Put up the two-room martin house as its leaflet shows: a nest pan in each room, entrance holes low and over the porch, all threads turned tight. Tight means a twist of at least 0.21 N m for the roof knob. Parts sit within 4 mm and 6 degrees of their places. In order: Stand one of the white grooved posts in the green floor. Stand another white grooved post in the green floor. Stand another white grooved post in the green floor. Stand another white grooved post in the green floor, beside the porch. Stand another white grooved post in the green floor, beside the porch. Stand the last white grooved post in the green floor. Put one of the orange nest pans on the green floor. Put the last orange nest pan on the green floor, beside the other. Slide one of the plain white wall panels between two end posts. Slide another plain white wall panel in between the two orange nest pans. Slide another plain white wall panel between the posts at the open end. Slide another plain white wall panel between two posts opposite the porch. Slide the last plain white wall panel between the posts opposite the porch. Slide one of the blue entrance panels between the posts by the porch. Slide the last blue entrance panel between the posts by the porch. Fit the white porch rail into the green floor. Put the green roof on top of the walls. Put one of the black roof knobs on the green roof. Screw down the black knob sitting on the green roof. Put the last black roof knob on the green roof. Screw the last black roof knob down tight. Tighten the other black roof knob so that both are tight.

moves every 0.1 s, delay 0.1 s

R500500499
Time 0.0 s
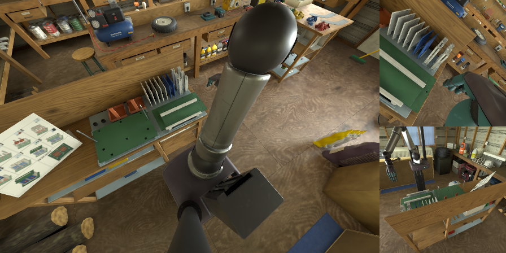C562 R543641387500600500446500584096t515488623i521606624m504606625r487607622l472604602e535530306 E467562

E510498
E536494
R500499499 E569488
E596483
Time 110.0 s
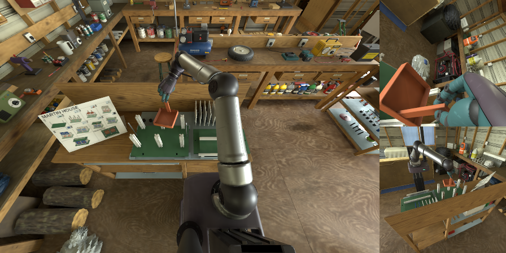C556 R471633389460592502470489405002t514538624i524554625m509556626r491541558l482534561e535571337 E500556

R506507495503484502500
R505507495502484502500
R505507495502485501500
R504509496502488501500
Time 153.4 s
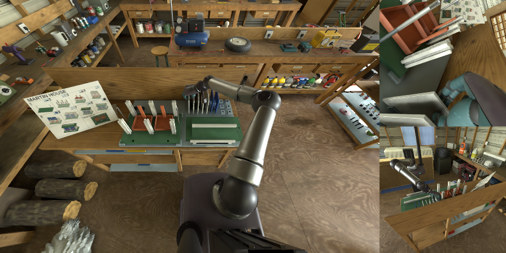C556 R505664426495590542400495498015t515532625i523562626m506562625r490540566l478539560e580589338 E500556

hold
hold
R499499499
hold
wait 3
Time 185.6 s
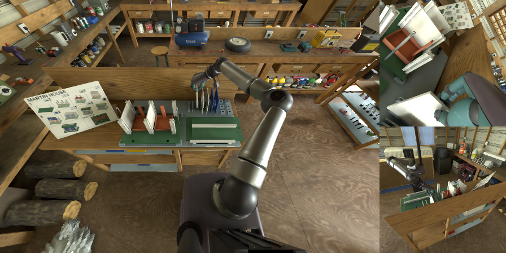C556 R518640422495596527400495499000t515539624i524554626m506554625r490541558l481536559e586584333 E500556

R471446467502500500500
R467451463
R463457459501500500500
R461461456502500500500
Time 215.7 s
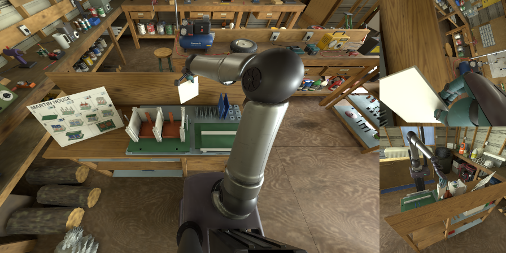C556 R508617412536589529444496583000t515539624i525554625m507555626r490541559l481537558e545537303 E500556

R459492476501524499500
R459496474501523499500
R460499472501523498500
R462501472500523498500
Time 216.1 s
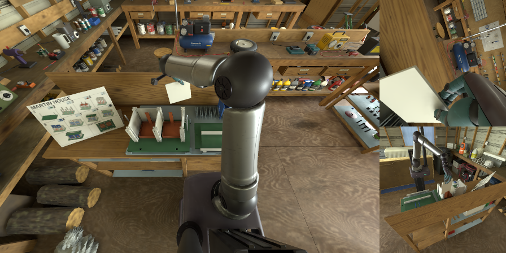C556 R494615404544588519469495595000t515539624i525554625m507555626r490541559l481537558e531536300 E500556

R465502474500521499500
R470503477500518499500
R478507482500513499500
R486511487500508499500
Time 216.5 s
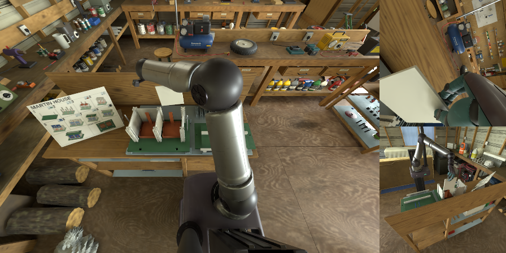C556 R482616395548587508493495600000t515540624i525554625m507555626r490541559l481537558e520540302 E500556

R493510493
hold
hold
hold
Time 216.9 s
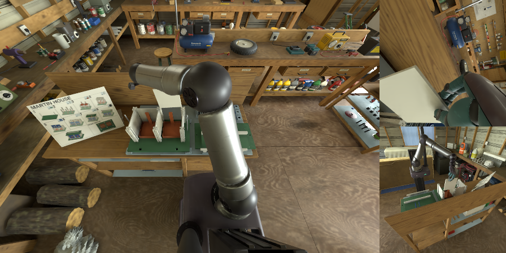C556 R479619393549587505498495600000t515540624i525554625m507555626r490541559l481537558e516542303 E500556

hold
hold
R502499499
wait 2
R501502500
R500504501500499500500
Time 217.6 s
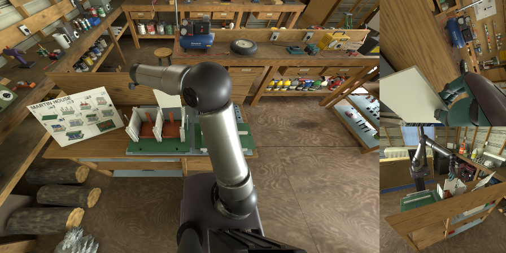C556 R479619393549587505498495600000t515540624i525554625m507555626r490541559l481537558e516542303 E500556

R500506501
R501506500
R500504499
R498503499
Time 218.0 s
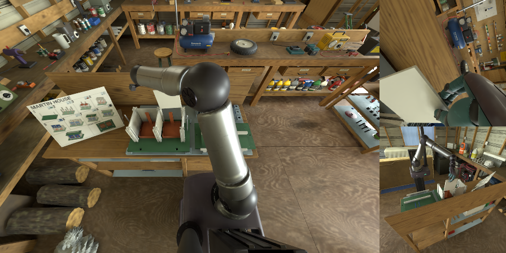C556 R479621394549587505497495600000t515540624i525554625m507555626r490541559l481537558e515543304 E500556

R501505499500499503500
R506508499500500505500
R511510498501500507500
R512510497501500508500
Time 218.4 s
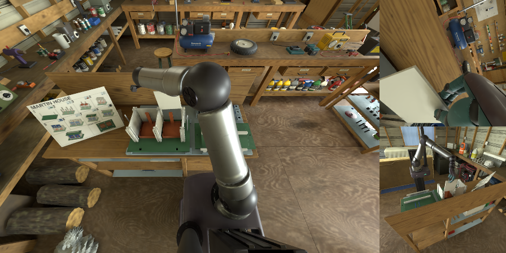C556 R480624394546589505497495600000t515540624i525554625m507555626r490541559l481537558e515543304 E500556

R509508497
hold
hold
hold
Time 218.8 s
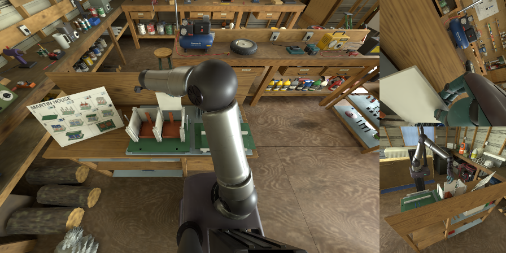C556 R482626393541591506497494600000t515540624i525554625m507555626r490541559l481537558e518541303 E500556

R501511498502500501500
R501525497
R501541497502500501500e490511511
R501549498e486515515
R502554498501500500500e483518518
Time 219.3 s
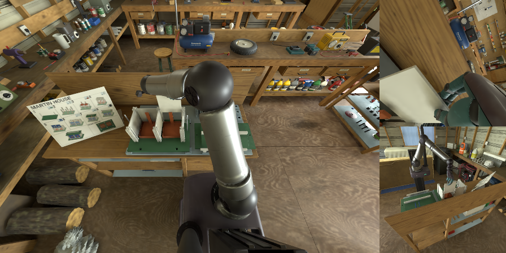C556 R481634393540591508497493600000t515540624i525554625m507555626r490541559l481537558e516543304 E500556

R502553499
R501545498
R501535499
R501525499
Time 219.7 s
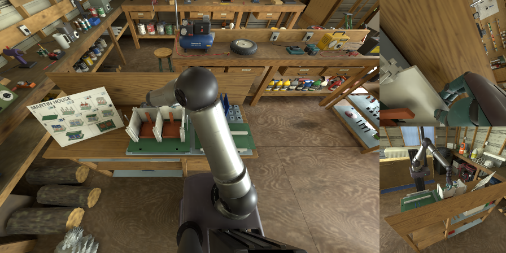C556 R482652393540591508497492600000t515540624i525554625m507555626r490541559l481537558e510549310 E500556

R502519499
R501511499
hold
hold
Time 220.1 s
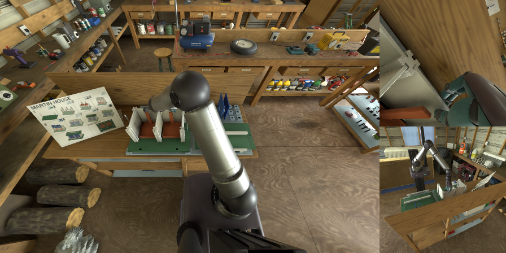C556 R482660393540591509497492600000t515540624i525554625m507555626r490541559l481537558e507553312 E500556

R501500498
hold
Rt502521491i497490496m498490495l500499501
Rt501507498i499497499m499496499l500500501
Rt500499500i500501500m500501500l500501500
Rt500497500i501503500m501503500l500501499
Rt500496500i500505500m501505500
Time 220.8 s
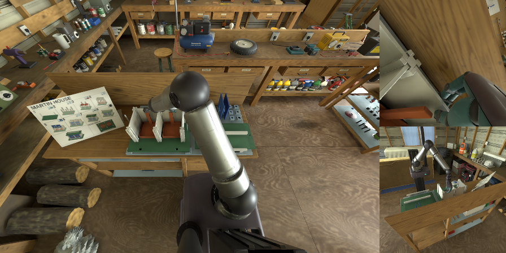C556 R482660393540591509497492600002t515538625i524555626m507555626r490541559l480536558e507553312 E500556

Rt500494500i500507500m500507499r500500502l500501501
Ri499504500m499505499l500501501
Rt500498500m499502500r500499506l500502501
R501497499
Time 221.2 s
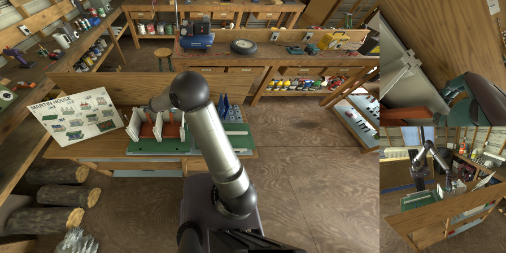C556 R482661393540591509497492600015t515532624i524562625m507562625r490541560l479537559e507553312 E500556

R501489499r500500504l500501501
R503479499
R509469501500499500500r500500501
R517465503499497500500
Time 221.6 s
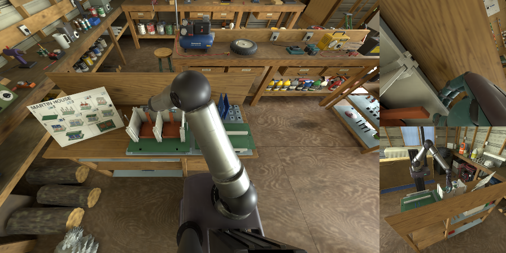C556 R482658393540591509497492600015t515532624i524562625m507562626r490540565l479539560e508552311 E500556

R526470505496491501500
R534479506493485501500
R539487507491481502500
R541492507491479503500
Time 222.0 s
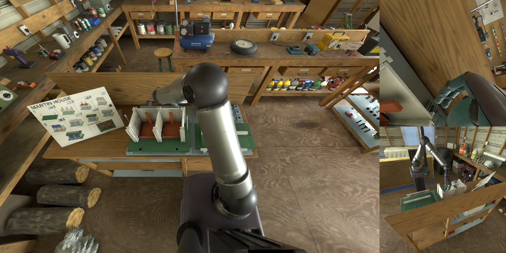C556 R489648395539592509488496599015t515532624i524562625m507562626r490540566l479539560e517545308 E500556

R542495508491479503500
R542498508492479504500
R543499508492479504500
R544501508493479505500
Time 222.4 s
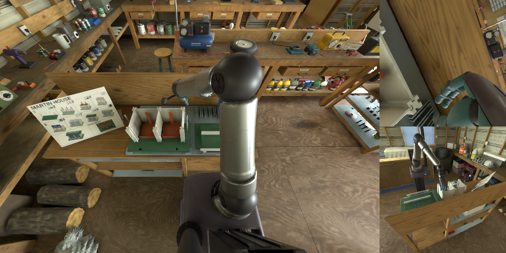C556 R503646398534594507464506593015t515532624i524562625m507562626r490540566l479539560e533541308 E500556

R544502509493479505500
R544503509494478505500e583521514
R545502509495478506500
R546502508496478506500
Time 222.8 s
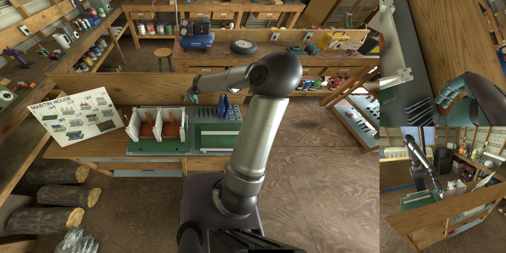C556 R517647401527596507441511580015t515532624i524562625m507562626r490540566l479539560e556543313 E500556

R547501508498478507500
R546502508499478506500
R546503508500478506500
R546503508501478506500
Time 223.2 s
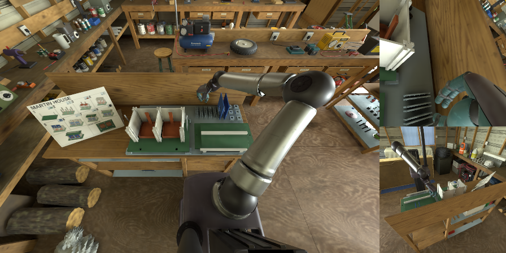C556 R530648403519598509424509564015t515532624i524562625m507562626r490540566l479539560e585556314 E500556

R545503508502477506500
R545503508503477505500
R544504508504478504500
R543504507505478504500
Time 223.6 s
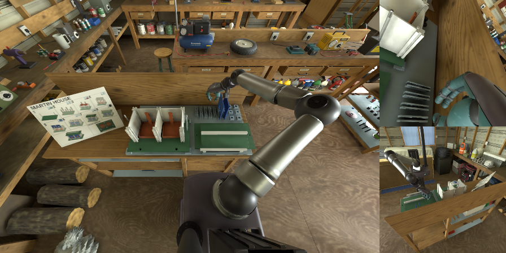C556 R545649407509599514409502542015t515532624i524562625m507562626r490540566l479539560e603574313 E500556

R541504507505479503500
R538506506505479502500e512539505
R528513504505482501500e507535508
R517521502505484501500e504531508
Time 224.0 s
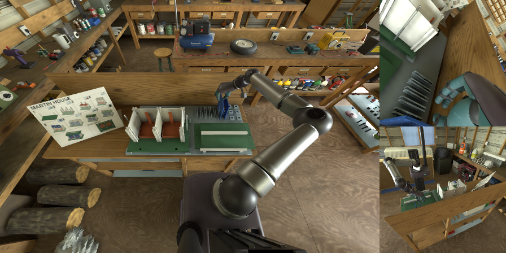C556 R561650410499598522401496514015t515532624i524562625m507562626r490540566l479539560e610589314 E500556

R506526500503490501500
R501527499
R500525499
R499521499
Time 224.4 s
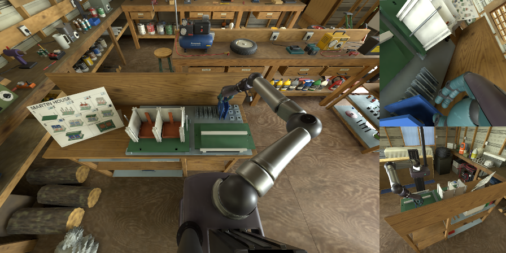C556 R565659411494596526400494499015t515532624i524562625m507562626r490540566l479539560e611598315 E500556

R499514499
hold
hold
hold
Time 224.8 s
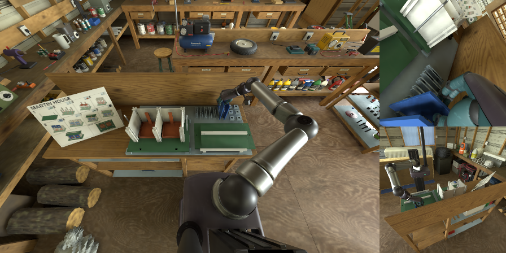C556 R565665411494597526400494499015t515532624i524562625m507562626r490540566l479539560e612601316 E500556

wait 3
R499498499
hold
hold
R499499499
hold
hold
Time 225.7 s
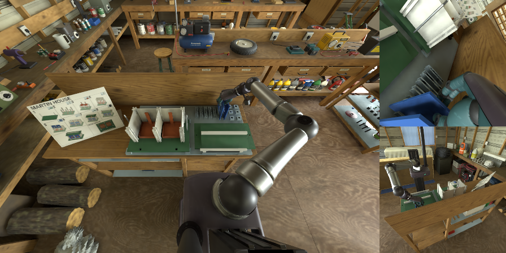C556 R565664411494597526400494499015t515532624i524562625m507562626r490540566l479539560e612601316 E500556

Rt500505500i500495500m500494500
hold
Rt500505500i500494500m500494500
Rt500505500i500494500m500494500
Rt500505500i500494500m500494500
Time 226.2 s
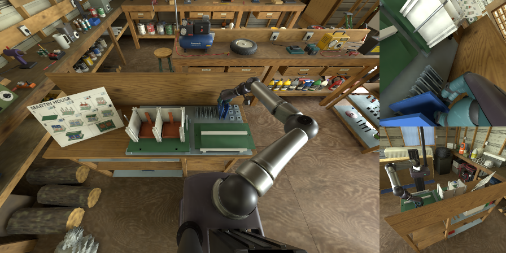C556 R565664411494597526400494499004t515537625i524556626m507556626r490540566l479539560e611601316 E500556

Rt501505498i499497499m499497498
R499500499t502517493i498494496m499493495r500500498l500500498
Rt503527488i497489495m499489493r500500497
Rt504528487i497487494m499487493l501500497
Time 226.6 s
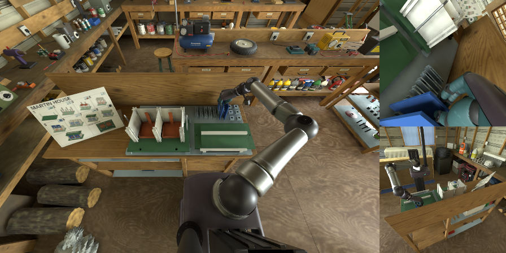C556 R565665411494597526400494499001t515538624i524554625m507554625r491540564l479539559e611601316 E500556

Ri497486494m498486492r500500497
Rl501501497
Rr499500497
Rr499500497l500500498
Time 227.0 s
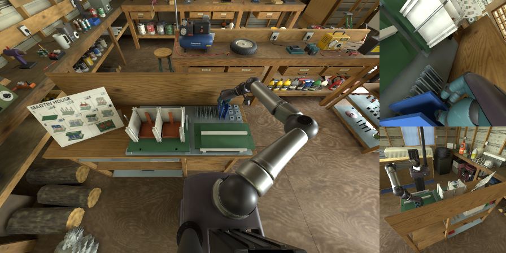C556 R565665411494597526400494499000t515539624i524554625m504554625r491540561l479540555e611601316 E500556

Rt503527487l500500498
Rr500501497l500500498
Rr500501498l501499503
hold
hold
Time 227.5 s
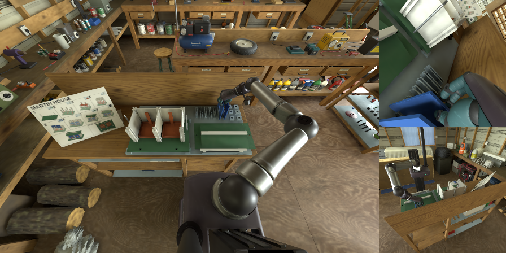C556 R565665411494597526400494499000t515539624i524554625m503554625r490540558l479540553e611601316 E500556

Rl502499502
hold
Rl502498502
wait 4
R500488499
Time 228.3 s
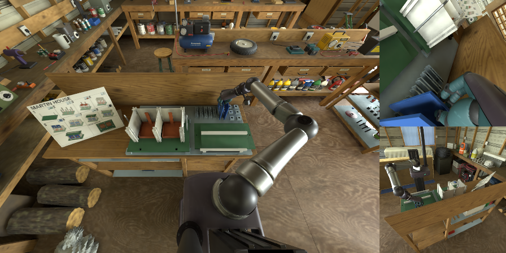C556 R565665411494597526400494499000t515539624i524554625m503554625r490541557l481536558e611601316 E500556

R498476498
R491462495501502500500
R481456491501505500500
R467456485501511500500e500463484
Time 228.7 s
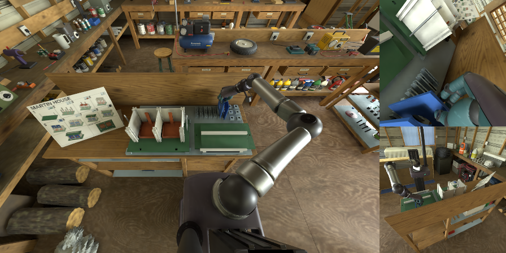C556 R564656410495596526400494500000t515539624i524554625m503554625r490541557l481536558e611597315 E500556

R455459480501515500500e498457481
R447462477501518500500e492450480
R445463476501519500500e484444481
R444463475501520500500e475440482
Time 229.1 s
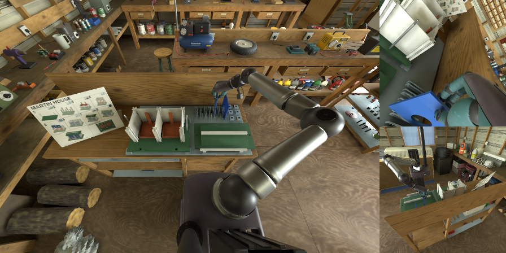C556 R549642404500596527402495518000t515539624i524554625m503554625r490541557l481536558e611582309 E500556

R444464475501520500500e466437481
R444464475501519500500e455434481
R443466475501519500500e444434479
R442468475501519500500
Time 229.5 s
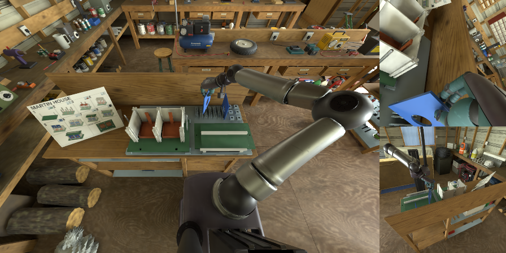C556 R530630396507596527409495541000t515539624i524554625m503554625r490541557l481536558e600560302 E500556

R441470474501519500500
R441473474501519500500
R440476474501520500500
R440478474501519500500e424469471
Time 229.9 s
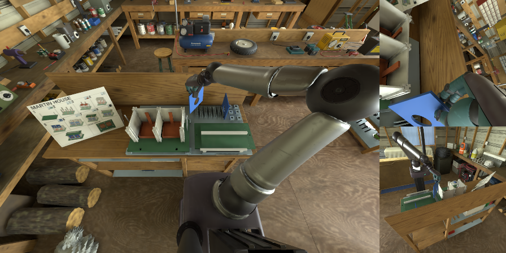C556 R512621389513596526419495558000t515539624i524554625m503554625r490541557l481536558e575539294 E500556

R441480474501519500500e436480476
R442483474501519500500e450489485
R442485474501519500500
R439488474501519500500
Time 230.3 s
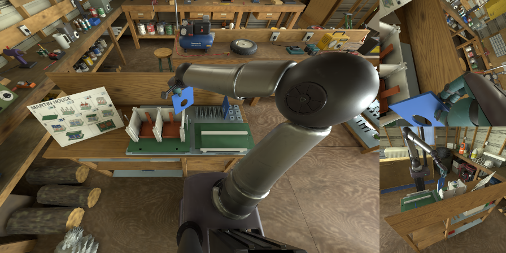C556 R489614379520595522436495577000t515539624i524554625m503554625r490541557l481536558e552530286 E500556

R438491473501519500500
R436496473501520500500
R436499472501520499500
R436503472501520499500
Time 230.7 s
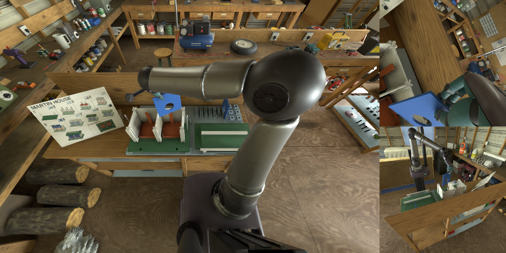C556 R468612371525595518456495589000t515539624i524554625m503554625r490541557l481536558e540531289 E500556

R437505472501519499500
R438507472501519499500e442528528
R439508472501519499500
R442509474501519499500
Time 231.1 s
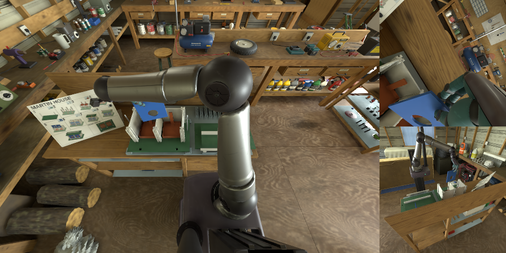C556 R446613361530595512478495597000t515539624i524554625m503554625r490541557l481536558e523538299 E500556

R446509476500517499500
R459511481500513500500
R474513487500507500500
R489511493
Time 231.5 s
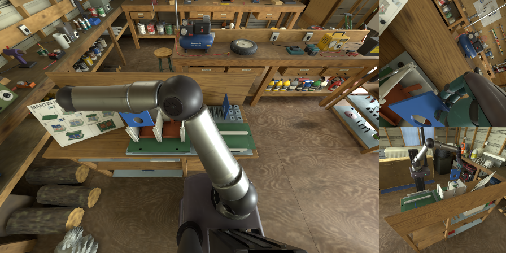C556 R428617354532595506497495600000t515539624i524554625m503554625r490541557l481536558e502550304 E500556

hold
R500501498
hold
hold
hold
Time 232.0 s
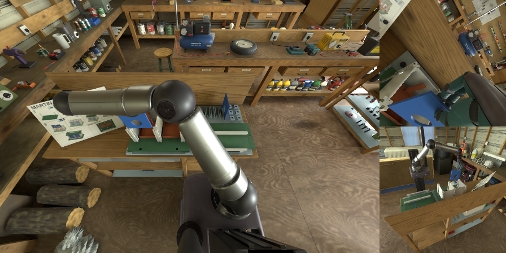C556 R426620353532594506498494600000t515539624i524554625m503554625r490541557l481536558e498553304 E500556

hold
R503499499500501500500
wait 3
R503503501
R504506502
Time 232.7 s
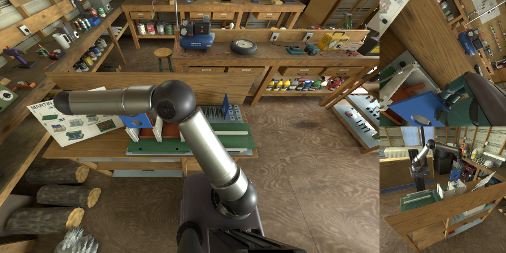C556 R426620353532594506498495600000t515539624i524554625m503554625r490541557l481536558e498553304 E500556

R504508502
R502507500500499500500
R500505499
R499504499
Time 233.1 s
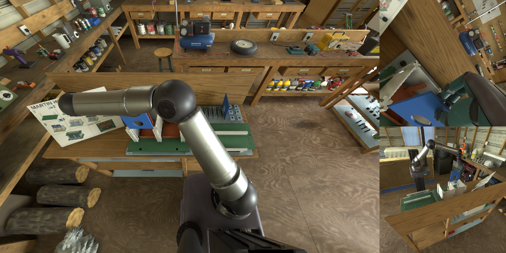C556 R427623354532594506498495600000t515539624i524554625m503554625r490541557l481536558e498553304 E500556

R500504499500500502500
R504505499500500503500
R507506498500500505500
R509507498501500505500
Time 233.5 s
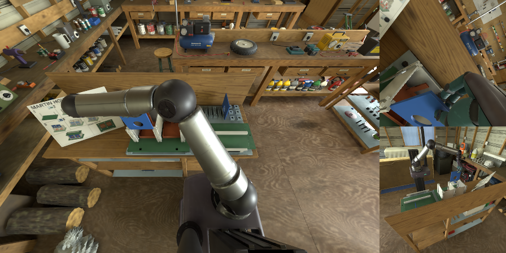C556 R427625354530595506498495600000t515539624i524554625m503554625r490541557l481536558e499553304 E500556

hold
hold
hold
hold
R502512498e497506505
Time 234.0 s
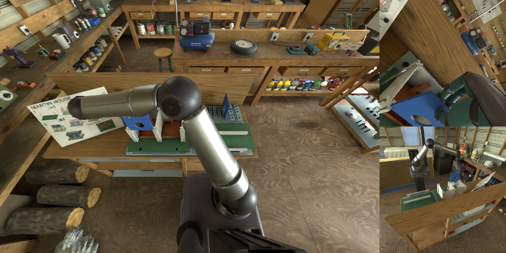C556 R428626354527596507498494600000t515539624i524554625m503554625r490541557l481536558e501551304 E500556

R502525498e494510507
R502541498e490515509
R501549499501501500500e486517509
R502554499e484520510
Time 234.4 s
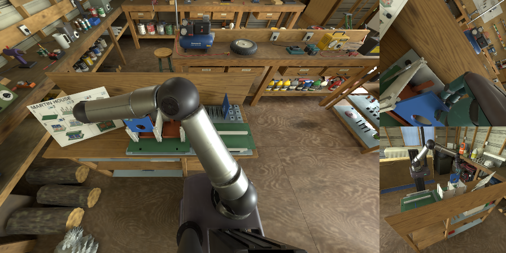C556 R429632354527596506498494600000t515539624i524554625m503554625r490541557l481536558e500553306 E500556

R502554499
R502546499
R501536498
R501525499
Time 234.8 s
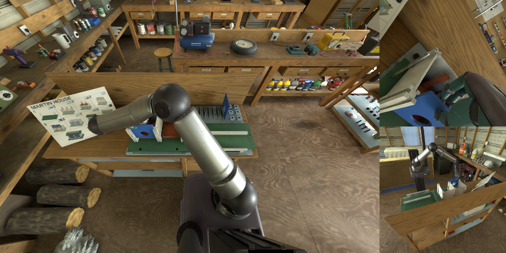C556 R429652354527596507499493600000t515539624i524554625m503554625r490541557l481536558e495560309 E500556

R501518499
R501511499
hold
hold
